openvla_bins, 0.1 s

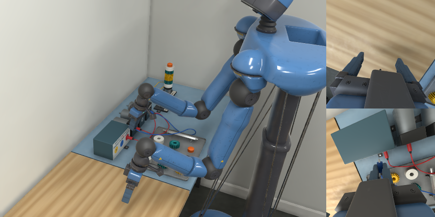R -150 89 1805, -32 77 56, 49 -37 79, 14. L -136 334 1452, -31 85 43, 18 -40 90, 94. Base. Camera 2012, 7 -85 -52

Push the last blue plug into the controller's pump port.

126 143 129 129 124 120 0 128 128 128 128 128 128 255 128 128 128
